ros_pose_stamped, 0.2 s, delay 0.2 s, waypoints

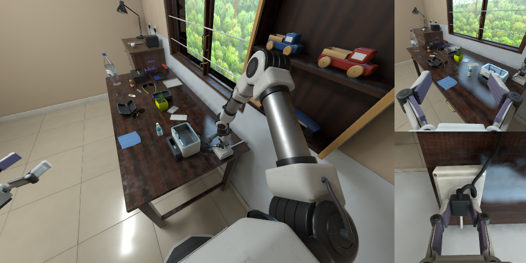R 510 -433 80, 1 -20 -98, 100 1 0, 35. L 536 275 407, 75 -65 -7, -66 -75 -2, 96. Camera 125 -37 742, 61 -33 -72, -47 -88 0
right_pose: {position: {x: 0.5097, y: -0.4335, z: 0.0798}, orientation: {x: 0.701, y: 0.706, z: -0.069, w: 0.073}}
right_gripper: {position: 0.0349}
left_pose: {position: {x: 0.5357, y: 0.2752, z: 0.4071}, orientation: {x: 0.682, y: -0.264, z: 0.642, w: 0.231}}
left_gripper: {position: 0.0960}

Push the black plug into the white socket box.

right_pose: {position: {x: 0.5080, y: -0.4342, z: 0.0538}, orientation: {x: 0.700, y: 0.706, z: -0.072, w: 0.073}}
right_gripper: {position: 0.0000}
left_pose: {position: {x: 0.5360, y: 0.2747, z: 0.4071}, orientation: {x: 0.682, y: -0.265, z: 0.642, w: 0.231}}
